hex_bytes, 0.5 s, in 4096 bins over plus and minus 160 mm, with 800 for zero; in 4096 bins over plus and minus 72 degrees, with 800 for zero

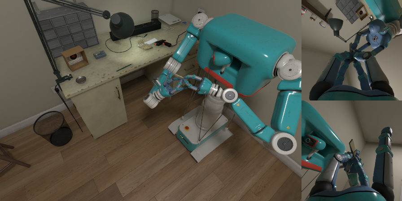R 154 561 604, 69 -72 7, 14 4 -99, 1, tips 0 -7 123, 85 0 118, 0 7 124, -79 0 120. L 178 547 593, -89 -7 45, -2 99 10, 3, tips 0 8 122, 5 0 122, 0 -9 123, -4 0 123. Camera 1540, 0 77 64, 100 -1 0

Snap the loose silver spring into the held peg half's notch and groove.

80D7E67EA76A7F8768FFF800800800800800800800800800800800800800800800800800800FFF8007BD7A47B78007717FA82E7658347F3765
